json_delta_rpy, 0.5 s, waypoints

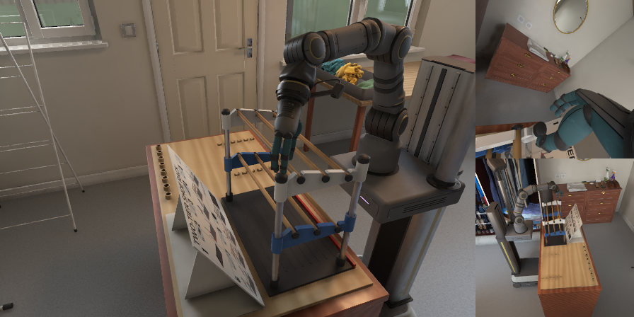R 523 239 394, 4 4 -100, 69 72 6, 46, tips 13 10 105, 20 68 106, 5 68 105. Base. Camera 759 690 704, -25 -82 -51, -95 31 -2

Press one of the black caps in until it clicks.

{"arm": {"position": {"x": 1.2, "y": -1.0, "z": 8.3}, "rotation": {"roll": 5.1, "pitch": -3.5, "yaw": -23.5}, "thumb": {"thumb_x": 0.1, "thumb_y": -0.1, "thumb_z": 0.0}, "index": {"index_x": 0.0, "index_y": -0.5, "index_z": -0.5}, "middle": {"middle_x": 0.2, "middle_y": -0.2, "middle_z": -0.1}}, "base": {"forward": 0.0, "left": 0.1, "turn_left": 0.0}}
